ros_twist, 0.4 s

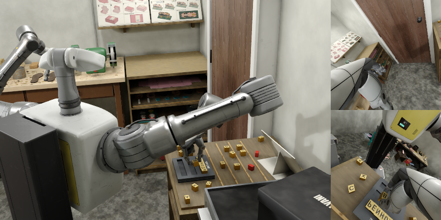R 463 -162 84, 14 -11 -98, -80 58 -18, 7, tips 16 34 134, 17 67 135, 7 48 68, -11 47 60. L 380 557 338, 0 0 -100, -100 0 0, 104, tips 9 10 133, 25 -112 135, 6 -113 135, -11 -113 131. Camera -527 -881 823, 70 60 -39, 64 -77 -5

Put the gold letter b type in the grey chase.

right_twist: {linear: {x: -0.031, y: -0.001, z: -0.016}, angular: {x: -0.01, y: -0.01, z: -0.25}}
right_gripper: {position: 0.000}
right_thumb: {thumb_x: 0.000, thumb_y: 0.000, thumb_z: 0.000}
right_index: {index_x: 0.000, index_y: 0.000, index_z: 0.000}
right_middle: {middle_x: 0.000, middle_y: 0.000, middle_z: 0.000}
right_ring: {ring_x: 0.000, ring_y: 0.000, ring_z: 0.000}
left_twist: {linear: {x: 0.000, y: 0.001, z: 0.000}, angular: {x: 0.00, y: 0.00, z: 0.00}}
left_gripper: {position: 0.104}
left_thumb: {thumb_x: 0.000, thumb_y: 0.000, thumb_z: 0.000}
left_index: {index_x: 0.000, index_y: 0.000, index_z: 0.000}
left_middle: {middle_x: 0.000, middle_y: 0.000, middle_z: 0.000}
left_ring: {ring_x: 0.000, ring_y: 0.000, ring_z: 0.000}
